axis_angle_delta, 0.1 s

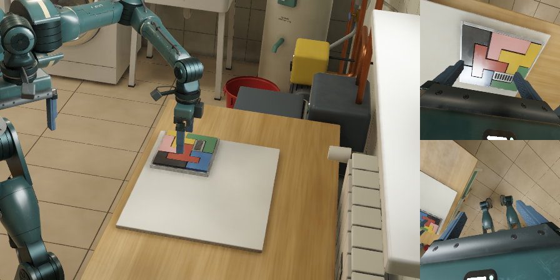R 417 13 337, 0 0 -100, 0 -100 0, 110. L 256 542 75, 1 0 -100, -68 73 0, 110. Base. Camera 1586 -460 1083, -66 54 -52, 60 80 8

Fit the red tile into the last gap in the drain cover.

right position: 0.0 0.0 0.0
left position: -1.5 -2.2 4.6; rotation: 0.11 0.99 0.01 0.1
base: 0.0 0.0 0.0
